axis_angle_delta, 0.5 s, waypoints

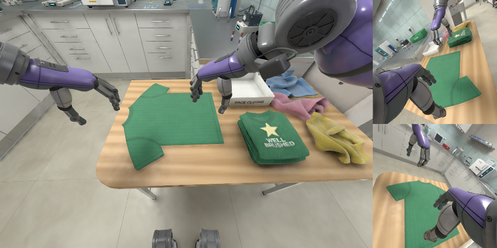R 445 -62 972, 0 0 -100, 60 80 0, 67, tips 15 7 125, 21 88 126, 4 90 125, -12 90 122. L 411 226 971, 0 0 -100, -63 78 0, 68, tips 15 -6 125, 21 -88 126, 4 -90 125, -12 -90 121. Base. Head 0 52. Camera 188 0 1204, 62 0 -78, 0 -100 0

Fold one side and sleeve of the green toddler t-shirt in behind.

right position: -0.7 -2.0 -4.6; rotation: 0.01 0.00 1.00 18.9; gripper: 5.9; thumb: 0.0 0.4 -0.1; index: 0.0 -0.5 -0.1; middle: 0.0 -0.5 0.0; ring: 0.0 -0.6 0.0
left position: -2.3 -4.4 -5.6; rotation: 0.01 0.00 -1.00 17.9; gripper: 5.9; thumb: 0.0 -0.4 -0.1; index: 0.0 0.5 -0.1; middle: 0.0 0.6 0.0; ring: 0.0 0.5 0.0
base: 0.0 0.0 0.0
